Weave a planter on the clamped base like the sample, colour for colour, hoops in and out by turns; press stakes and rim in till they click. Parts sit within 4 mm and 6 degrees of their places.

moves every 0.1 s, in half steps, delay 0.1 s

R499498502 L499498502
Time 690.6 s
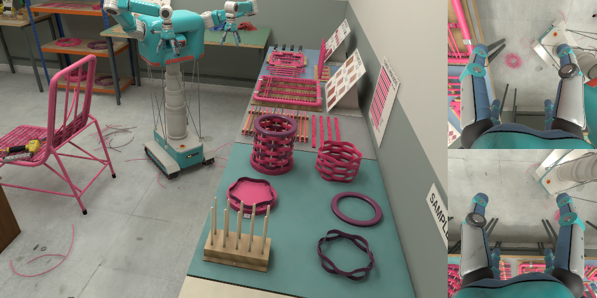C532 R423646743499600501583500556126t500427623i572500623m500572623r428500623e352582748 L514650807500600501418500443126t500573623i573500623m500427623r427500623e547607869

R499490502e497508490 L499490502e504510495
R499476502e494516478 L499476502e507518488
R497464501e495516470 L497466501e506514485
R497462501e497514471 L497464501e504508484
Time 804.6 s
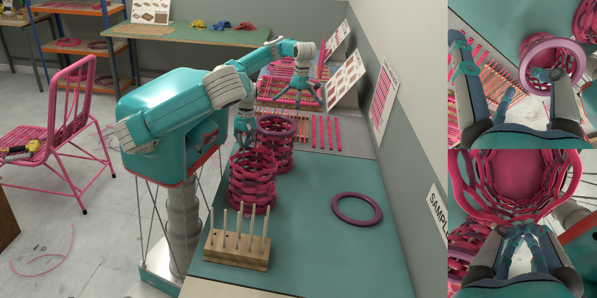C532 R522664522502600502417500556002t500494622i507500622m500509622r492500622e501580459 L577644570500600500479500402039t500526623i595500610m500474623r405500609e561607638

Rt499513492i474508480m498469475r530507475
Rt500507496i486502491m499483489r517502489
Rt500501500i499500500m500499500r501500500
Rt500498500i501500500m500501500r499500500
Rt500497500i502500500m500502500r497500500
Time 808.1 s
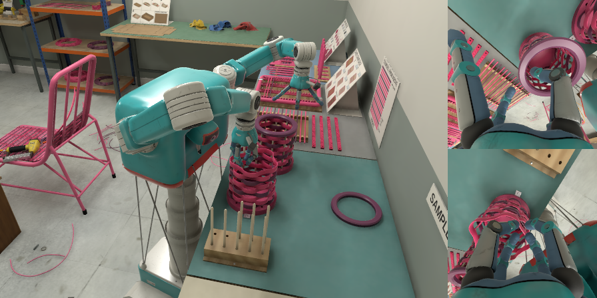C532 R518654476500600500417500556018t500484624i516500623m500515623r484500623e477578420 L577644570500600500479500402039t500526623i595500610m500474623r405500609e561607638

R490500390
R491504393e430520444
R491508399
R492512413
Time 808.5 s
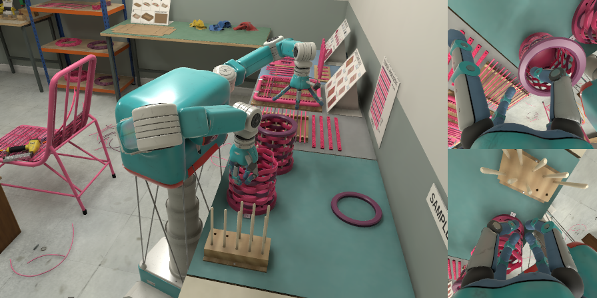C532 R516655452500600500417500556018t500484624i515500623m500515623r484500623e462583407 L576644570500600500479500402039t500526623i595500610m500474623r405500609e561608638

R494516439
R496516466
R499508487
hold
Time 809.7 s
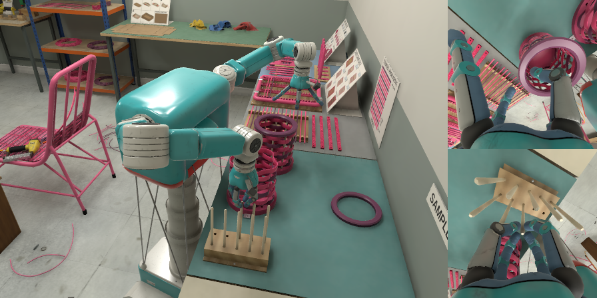C532 R516666444500600500417500556010t500489624i511500624m500512623r487500623e460589403 L577644570500600500479500402039t500526623i595500610m500474623r405500609e561607638

Rt500506500i494500500m500495500r505500500
Rt500506500i494500500m500495500r505500500
Rt500501499i498500499m500498499r502500499
Rt500509494i487500491m500486491r514500492
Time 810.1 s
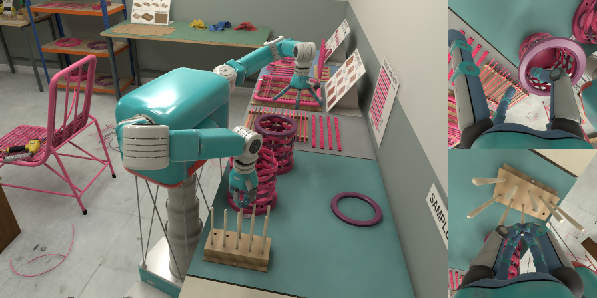C532 R516666443500600500417500556005t500492624i508500624m500510624r489500624e460589403 L576644570500600500479500402039t500526623i595500610m500474623r405500609e561607638

Rt500517487i476500481m500475481r524500482
Rt500522483i471500475m500469475r530500475
Rt500521484i472500477m500470476r530500476
Rt500519486
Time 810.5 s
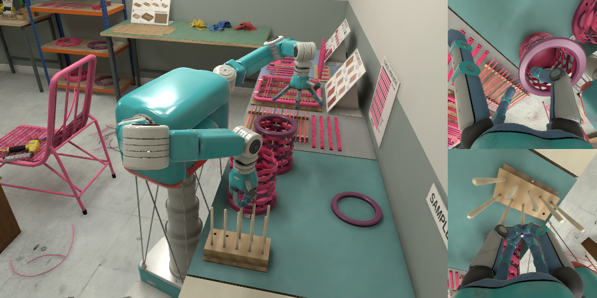C532 R516666443500600500417500556001t500494622i506500622m500509623r491500623e460589403 L577644570500600500479500402039t500526623i595500610m500474623r405500609e561607638

Ri474500479m500471477r529500477
R499496502
R499486502
R500470500
R498452499
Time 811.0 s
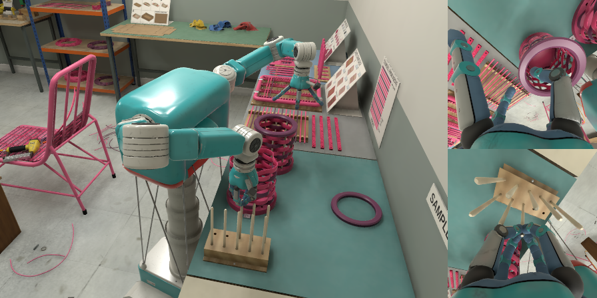C532 R516663443500600500417500556001t500494622i506500622m500509623r491500623e460588403 L577644570500600500479500402039t500526623i595500610m500474623r405500609e561607638

R497436503e482472508
R490426520e484466513
R483422536e487464516
R476424555e495462524
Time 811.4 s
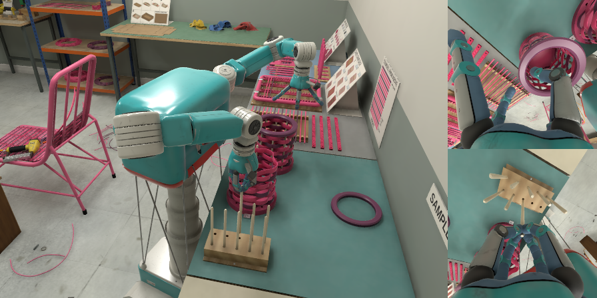C532 R514648447500600500417500556001t500494622i506500622m500509623r491500623e456582405 L577644570500600500479500402039t500526623i595500610m500474623r405500609e561607638

R475428570e503458531
R475432580m499470476
R478434584
R483436586
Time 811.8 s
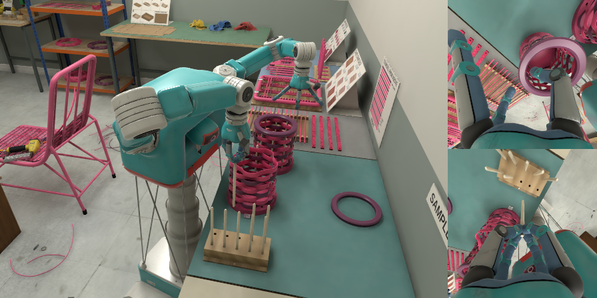C532 R509633464500600500417500556001t500494622i506500622m500509623r491500623e458572413 L576644570500600500479500402039t500526623i595500610m500474623r405500609e561607638

R487438587
R491442589
R494444590
R500448592
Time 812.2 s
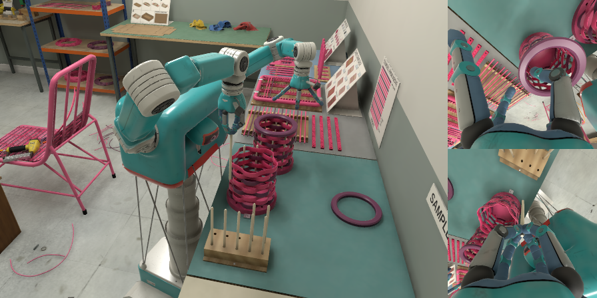C532 R508621483500600500417500556001t500494622i506500622m500509623r491500623e464564426 L576644570500600500479500402039t500526623i595500610m500474623r405500609e561607638

R503452596e530464576
R508460598e530468581
R513470598e534478582
R517496587e538490573
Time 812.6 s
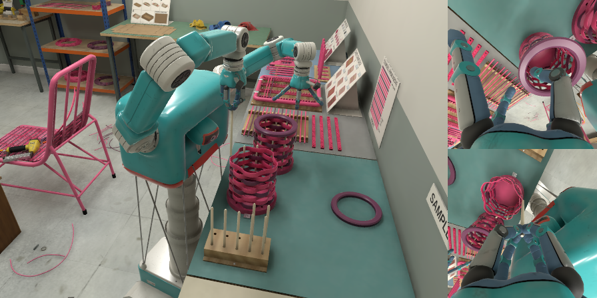C532 R510612504500600499417501556001t500494622i506500622m500509623r491500623e471557443 L576644570500600500479500402039t500526623i595500610m500474623r405500609e561607638

R518520569e535500559
R512530539
R505526515
R499514502
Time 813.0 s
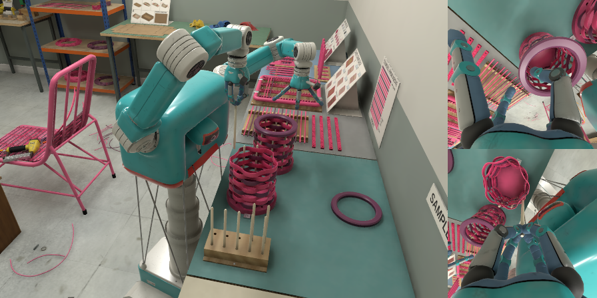C532 R513618514500600500417500556001t500494622i506500622m500509623r491500623e477557452 L577644570500600500479500402039t500526623i595500610m500474623r405500609e561607638

hold
R499498502i474501480m499470476r529501476
Ri474501480m499470476r529501476
Ri474501480m499470476r529501476
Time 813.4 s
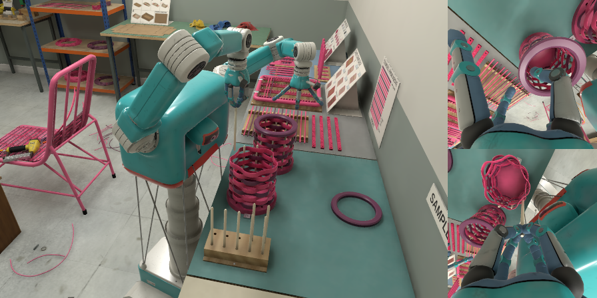C532 R513618514500600500417500556001t500494622i506500622m500509623r491500622e477558452 L576644570500600500479500402039t500526623i595500610m500474623r405500609e561607638

R497500501503500499500i474501479m499470475r529501476
R497504501i474501479m499470475r529501476
R500504500503500499500i474501479m499470475r529501476
R500504500503500499500i474501479m499470476r529501476
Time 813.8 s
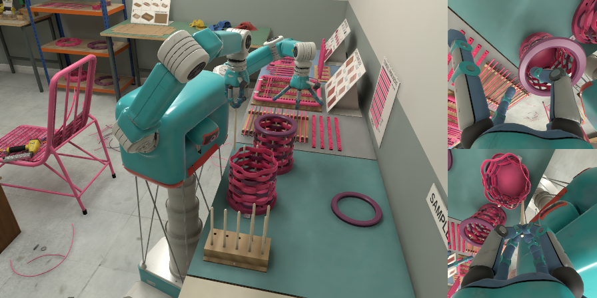C532 R513619514501600501417500556001t500494622i506500622m500508623r491500622e477558451 L576644570500600500479500402039t500526623i595500610m500474623r405500609e561607638

Rt499519486i474501479m499470476r529501476
Rt499519486i474501479m499470476r529501476
Rt499519486i474501479m498470476r529501476
Rt499519486i474501479m498470476r529501476
Rt499519486i474501479m498470476r529501476
R497502503t499519486i474501479m498470476r529501476
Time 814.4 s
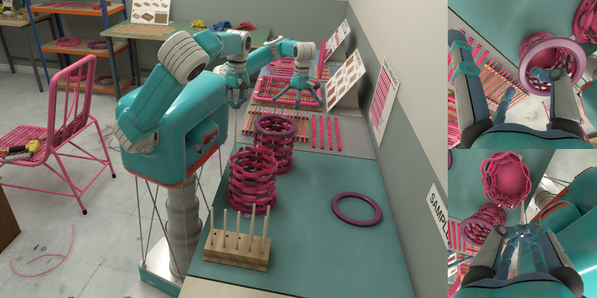C532 R513620514501600502417500556001t500494622i506500622m500508623r491500622e477558450 L577644570500600500479500402039t500526623i595500610m500474623r405500609e561607638

R494506504t499519486i474501479m498470476r529501476
R495510502i474501480m498470476r529501477
R498512499i474501480m498470476r529501477
R501516498t499519486i474501480m498470476r529501476
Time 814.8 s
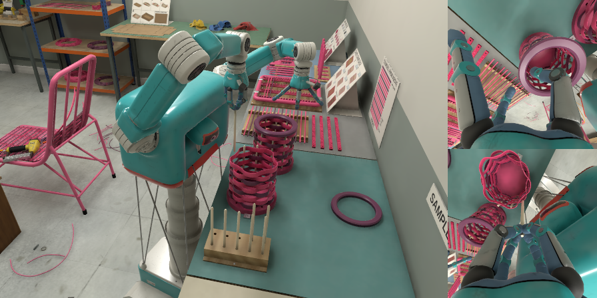C532 R512622514501600502417500556001t500494622i506500622m500508623r491500622e477558450 L576644570500600500479500402039t500526623i595500610m500474623r405500609e561607638

R503520499t499519486i474501480m498470476r529501476
R501522498i474502480m498470476r529501477
R500524500i474502480m498470476r529501477
R497532501t499519486i474502480m498470476r529501476
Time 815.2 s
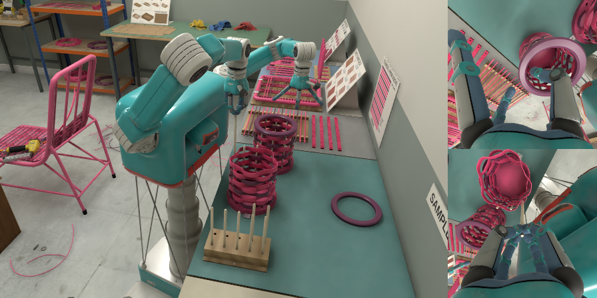C532 R513627514501600502417500556001t500494622i506500622m500508623r491500622e479560450 L577644570500600500479500402039t500526623i595500610m500474623r405500609e561607638

R497540501t499519486i474502480m498470476r529502476
R498548499t499519486i474502480m498470476r529502476
R498556499i474502480m498470476r529502477
R500562500i474502480m498470476r529502477
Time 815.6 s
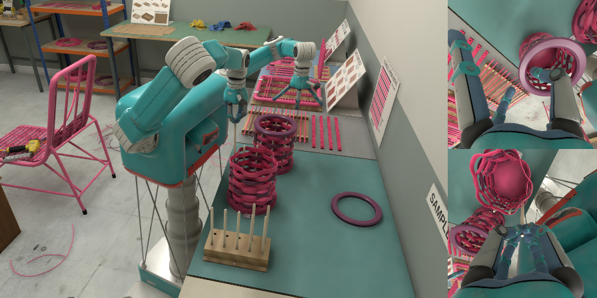C532 R512637514501600502417500556001t500494622i506500622m500508623r491500622e483562451 L576644570500600500479500402039t500526623i595500610m500474623r405500609e561607638

R499564502t499519486i474502480m498470476r529502476
R497562501t499519486i474502480m498470476r529502476
R498560499t499519486i474502480m498470476r529502476
R498552499500500500500t499519486i474502479m498470475r529502476
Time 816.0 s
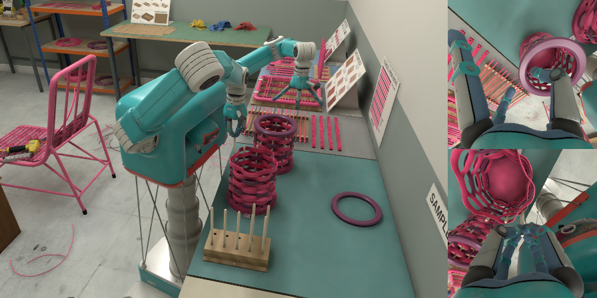C532 R512651514501600502417500556001t500494622i506500622m500508623r491500622e488566453 L577644570500600500479500402039t500526623i595500610m500474623r405500609e561607638

R497542501t499519486i474502479m498470475r529502476
R497522501t499519486i474502480m498470475r529502476
Rt499519486i474502480m498470475r529502476
Rt499519486i474502480m498470475r529502476
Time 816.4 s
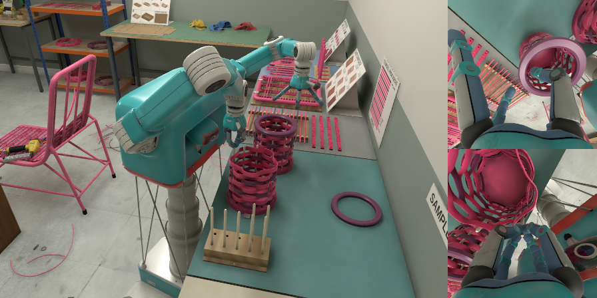C532 R512659514501600502417500556001t500494622i506500622m500508623r491500622e490568455 L577644570500600500479500402039t500526623i595500610m500474623r405500609e561607638

Rt499519486i474502480m498470475r529502476
R500498500t499519486i474502480m498470475r529502476
R502504501501500503500t499519486i474502480m498470475r529502476
R503508499t499519486i474502480m498470475r530502476
R501512498t499519486i474502480m498470475r530502476
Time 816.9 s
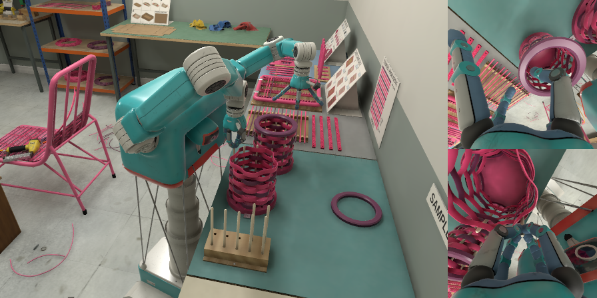C532 R512660514500600502417499556001t500494622i506500622m500508623r491500622e491569455 L576644570500600500479500402039t500526623i595500610m500474623r405500609e561607638

R500514500t499519486i474502480m498470475r530502476
R497516501t499519486i474502480m498470475r530502476
R497516501t499519486i474502480m498470475r530502476
Rt499519486i474502480m498470475r530502476
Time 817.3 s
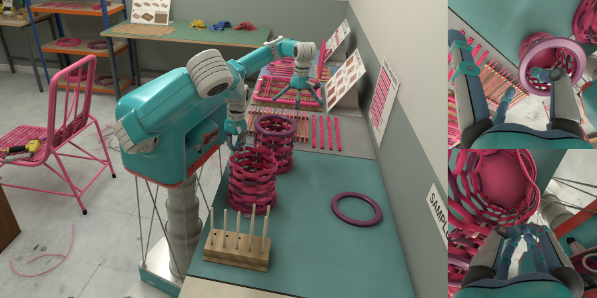C532 R513663514500600502417499556001t500494622i506500622m500508623r491500622e493570456 L576644570500600500479500402039t500526623i595500610m500474623r405500609e561607638

R500502500t499519486i474502480m498470475r530502475
Rt499519486i474502480m498470475r530502475
Rt499519486i474502480m498470475r530502475
Rt499515491i480502486m498476483r524502483
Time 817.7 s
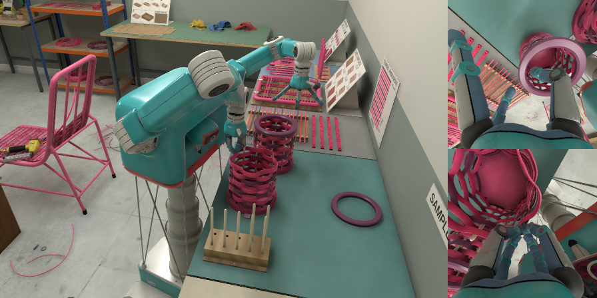C532 R513664514500600502417499556001t500494622i506500622m500508623r491500622e493570456 L577644570500600500479500402039t500526623i595500610m500474623r405500609e561607638

Rt500505497i493501496m499491495r509501495
Rt500499500i501500500m500501500r499500500
Rt500498500i502500500m500502500r498500500
Rt500497500i503500500m500503500r497500500
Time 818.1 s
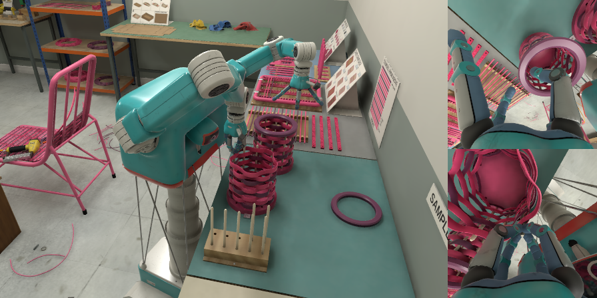C532 R513664514500600502417499556006t500492623i508500623m500511623r489500623e493570456 L577644570500600500479500402039t500526623i595500610m500474623r405500609e561607638

Rt500497499i503500499
Ri502500500m500502500
Rt500498500i503500500
R497496501t500503501i498500501m500496500r504500500
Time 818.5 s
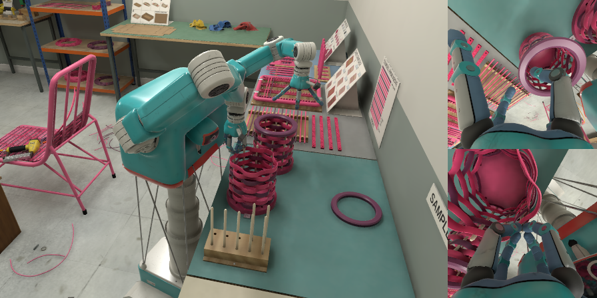C532 R513664514500600502417499556010t500489622i510500622m500513623r487500623e493570456 L577644570500600500479500402039t500526623i595500610m500474623r405500609e561607638

R499490502498500499500t500503501i497500501m500495500
R499486502496500500500t500504501m500495500r505500500
R499490502t500505500i495500500m500494500r505500500
R499496502498500499500t500505500i494500500m500494500r505500500
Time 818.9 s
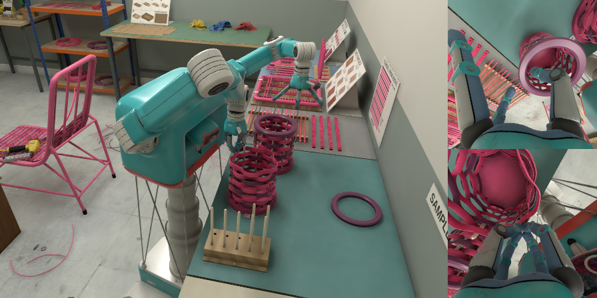C532 R513663514500600500417500556003t500492624i509500624m500509624r491500624e492569457 L576644570500600500479500402039t500526623i595500610m500474623r405500609e561607638

R500502500t500505499r506500499
R500506500t500505498i494500497m500494497r506500497
R497512501t500508495i488500493m500489493r509500494
R497518501i491500494
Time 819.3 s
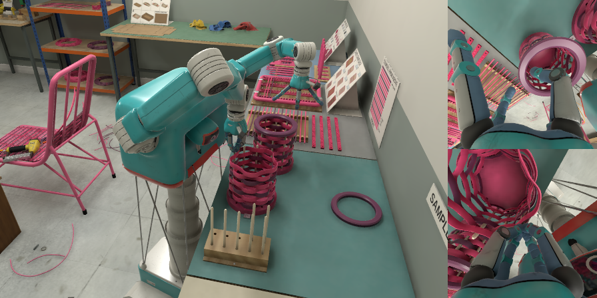C532 R513663514500600500417500556000t500495624i506500624m500507624r494500623e493569457 L576644570500600500479500402039t500526623i595500610m500474623r405500609e561607638

R498520499
R499522497i491500495
hold
hold
R496508499t500505497i493500496m500492496r506500497
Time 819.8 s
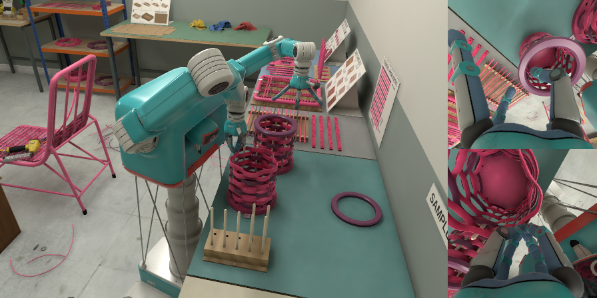C532 R513664514501600500417501556000t500495623i506500623m500507623r494500622e493570457 L576644570500600500479500402039t500526623i595500610m500474623r405500609e561607638

R498494495t500502499i498500499m500497499r502500499
R502476479t500499500i501500500m500501500r499500500
R504460457t500498500i502500500m500502500r498500500
R509458428t500492500i507500500m500507500r492500500
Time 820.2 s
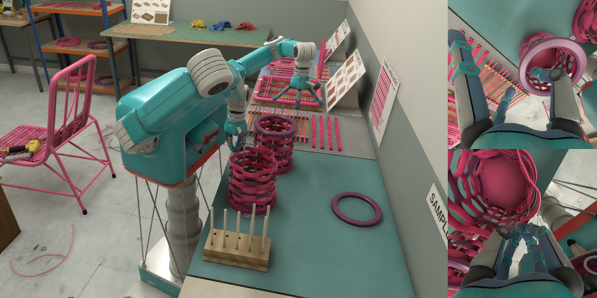C532 R513661511500600500417500556000t500494623i507500624m500507624r493500622e490568452 L577644570500600500479500402039t500526623i595500610m500474623r405500609e561608638

R515468409t500491500i508500500m500508500r492500501e460494422
R518478402
R517484399i505500500r496500501
R515488396m500502500
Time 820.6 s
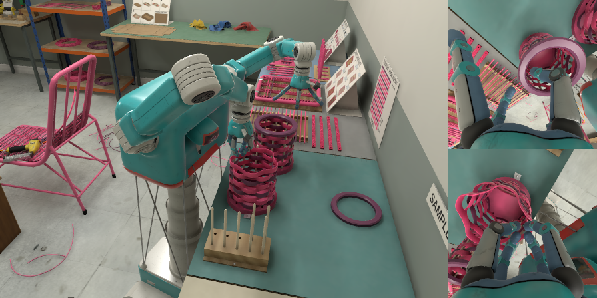C532 R517655491500600500417500556016t500485623i514500623m500514623r486500623e481569434 L577644570500600500479500402039t500526623i595500610m500474623r405500609e561607638

R515492396
R517496397
R517498399
R515500396
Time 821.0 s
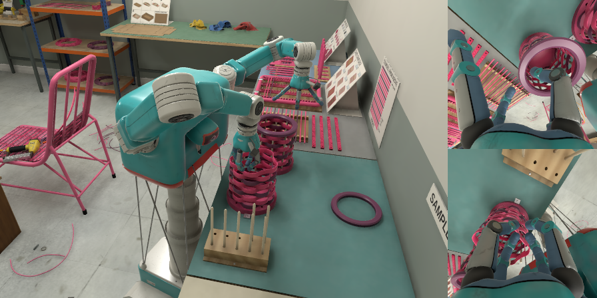C532 R520654468500600501417499556018t500484623i516500623m500516623r485500623e472574419 L577644570500600500479500402039t500526623i595500610m500474623r405500609e561607638

R517502399
R515508407e468520466
R512512421
R508514447
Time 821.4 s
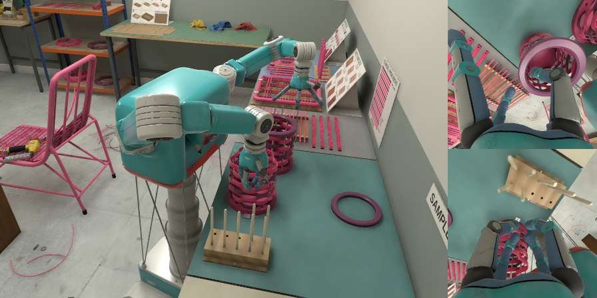C532 R524656447500600501417499556018t500484623i516500623m500516623r484500623e464579411 L577644570500600500479500402039t500526623i595500610m500474623r405500609e561608638

R503516471
R500510489
R499502497
hold
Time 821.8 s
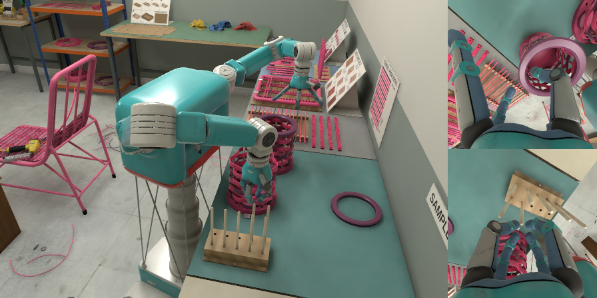C532 R524659441500600500417499556018t500484623i516500623m500516623r484500623e464581409 L577644570500600500479500402039t500526623i595500610m500474623r405500609e561607638

hold
R499506502
R501516503
R500526500
R500528500501500498500t500505500i495500500m500495500r505500500
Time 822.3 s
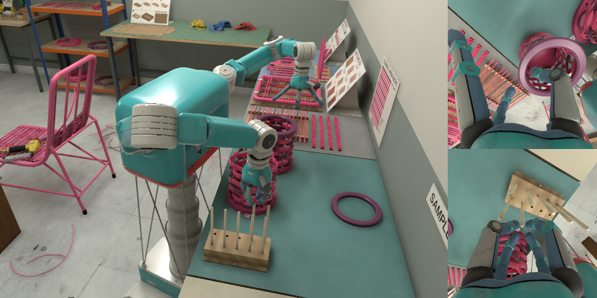C532 R525661441500600500417500556018t500484623i516500623m500516623r484500623e465583409 L577644570500600500479500402039t500526623i595500610m500474623r405500609e561607638

R499520502t500506500
R499510502t500506500i494500500m500494500r506500500
Rt500506500i494500500m500494500r506500500
Rt500506500i494500500m500494500r506500500
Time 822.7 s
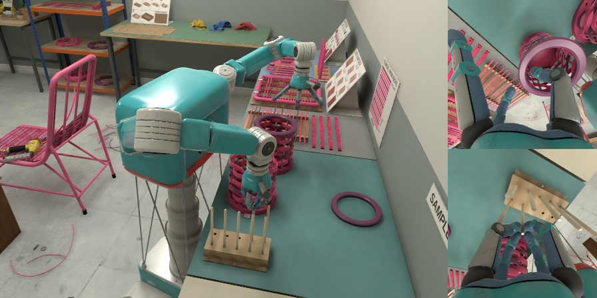C532 R525666441500600500417500556008t500490624i511500624m500511624r489500624e466584408 L577644570500600500479500402039t500526623i595500610m500474623r405500609e561607638

Rt500503499i494500499m500498499r506500499
Rt500505497i492500496m500492496r508500496
Rt500514491i481500487m500480487r520500487
Rt500521485i472500477m500470477r529500477
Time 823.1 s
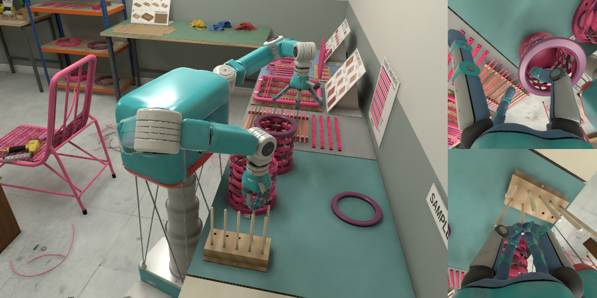C532 R525666441500600500417500556004t500492624i509500624m500509624r491500624e466584408 L577644570500600500479500402039t500526623i595500610m500474623r405500609e561608638

Rt500522484i470500475m500469474r531500474
Rm500469475r530500475
hold
Rm500470476
R497496501
R497486501
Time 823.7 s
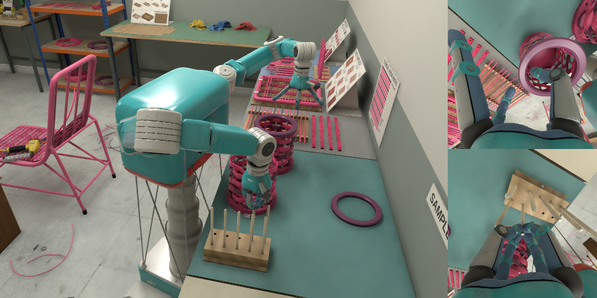C532 R525666441500600500417500556001t500493623i507500623m500508623r493500623e466584408 L577644570500600500479500402039t500526623i595500610m500474623r405500609e561607638

R498470499
R498450499
R497436503
R487428516
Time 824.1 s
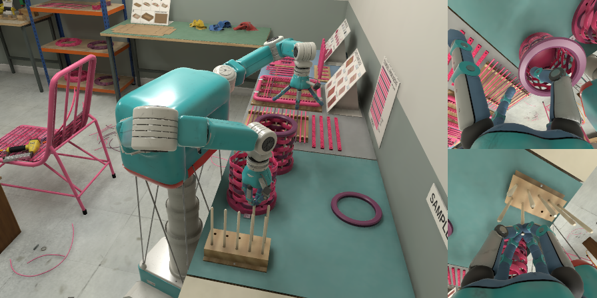C532 R525658441500600500417500556001t500493623i507500623m500508623r493500623e463581409 L577644570500600500479500402039t500526623i595500610m500474623r405500609e561607638

R476422533e476462516
R465424551
R460428564
R460434572499500502500
